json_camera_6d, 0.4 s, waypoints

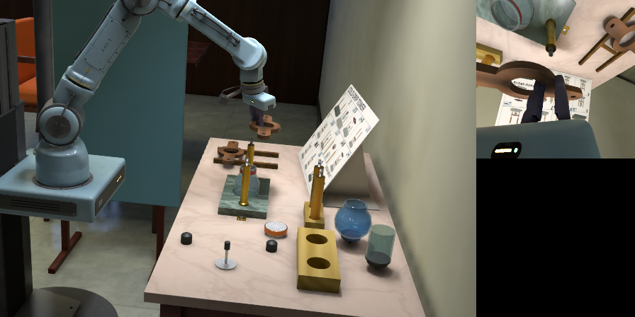R 50 -111 1740, 10 89 45, -57 -32 76, 17. Camera 702, 7 -94 -35
{"arm": {"position": [0.050, -0.111, 1.740], "rotation": [-0.816, 0.331, -0.475, -0.570, -0.318, 0.757], "gripper": 0.017}}

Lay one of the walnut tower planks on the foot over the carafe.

{"arm": {"position": [0.012, -0.098, 1.684], "rotation": [-0.815, 0.338, -0.471, -0.570, -0.319, 0.757], "gripper": 0.008}}
